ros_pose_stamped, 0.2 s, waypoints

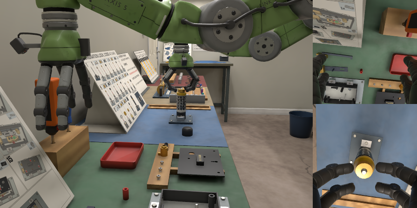R 438 -154 113, 0 0 -100, 77 64 0, 32, tips 18 -24 131, 18 24 131, -18 24 131, -18 -24 130. L 344 435 178, 0 0 -100, 54 -84 0, 126, tips 18 74 147, 18 -74 147, -18 -74 147, -18 74 147. Base. Camera -80 744 306, 56 -80 -23, -82 -58 -1
right_pose: {position: {x: 0.4383, y: -0.1544, z: 0.1132}, orientation: {x: -0.423, y: -0.906, z: 0.002, w: 0.001}}
right_gripper: {position: 0.0319}
right_thumb: {thumb_x: 0.0181, thumb_y: -0.0237, thumb_z: 0.1309}
right_index: {index_x: 0.0184, index_y: 0.0242, index_z: 0.1306}
right_middle: {middle_x: -0.0184, middle_y: 0.0243, middle_z: 0.1307}
right_ring: {ring_x: -0.0184, ring_y: -0.0243, ring_z: 0.1305}
left_pose: {position: {x: 0.3443, y: 0.4354, z: 0.1777}, orientation: {x: 0.959, y: 0.283, z: -0.001, w: 0.000}}
left_gripper: {position: 0.1261}
left_thumb: {thumb_x: 0.0184, thumb_y: 0.0740, thumb_z: 0.1466}
left_index: {index_x: 0.0184, index_y: -0.0741, index_z: 0.1465}
left_middle: {middle_x: -0.0184, middle_y: -0.0741, middle_z: 0.1465}
left_ring: {ring_x: -0.0184, ring_y: 0.0741, ring_z: 0.1465}
base: {forward: 0.0000, left: 0.0000, turn_left: 0.000}

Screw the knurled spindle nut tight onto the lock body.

right_pose: {position: {x: 0.4462, y: -0.1519, z: 0.1126}, orientation: {x: -0.204, y: -0.979, z: 0.002, w: 0.001}}
right_gripper: {position: 0.0321}
right_index: {index_x: 0.0184, index_y: 0.0247, index_z: 0.1304}
right_middle: {middle_x: -0.0184, middle_y: 0.0244, middle_z: 0.1306}
right_ring: {ring_x: -0.0184, ring_y: -0.0244, ring_z: 0.1304}
left_pose: {position: {x: 0.3446, y: 0.4355, z: 0.1776}, orientation: {x: 0.959, y: 0.283, z: -0.001, w: 0.000}}
base: {forward: -0.0001, left: -0.0001, turn_left: 0.000}
